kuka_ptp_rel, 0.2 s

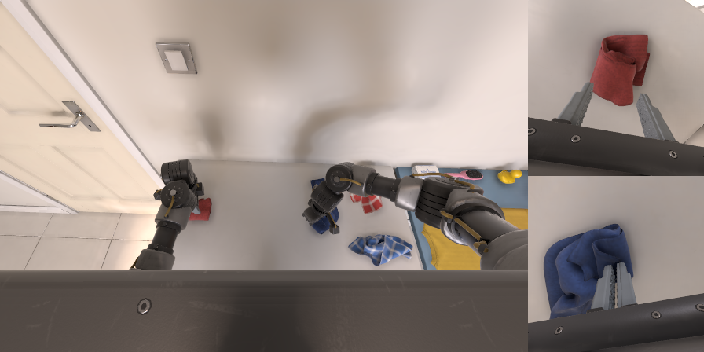R joints 42 25 -84 78 -63 -39 99, 411 -192 789, 2 -3 -100, -55 83 -3, 5. L joints 7 1 -9 90 20 -96 89, 452 243 847, 0 0 -100, 98 17 0, 60. Torso joints 939. Base. Head 0 60. Camera 117 0 1618, 50 0 -87, 0 -100 0

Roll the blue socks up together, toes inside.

R: GRIP(9.1)
